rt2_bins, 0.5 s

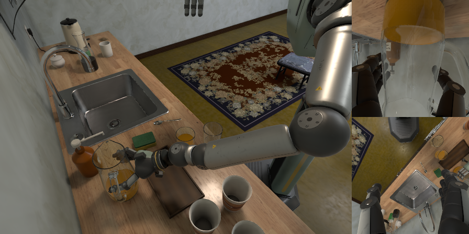R 480 79 495, 0 0 -100, 0 100 0, 126, tips 0 -75 145, 23 74 147, 0 74 147, -23 74 147. L 659 578 113, 90 23 -37, -25 97 0, 102, tips 0 61 146, 23 -62 147, 0 -59 147, -23 -55 147. Camera 350 888 716, 20 -70 -69, -97 -24 -5

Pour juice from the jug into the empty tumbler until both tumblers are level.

0 128 128 128 128 128 128 0 128 128 128 128 128 128 128 128 128 128 128 128 128 127 131 128 128 128 79 128 128 128 128 128 128 128 128 128 128 128 128
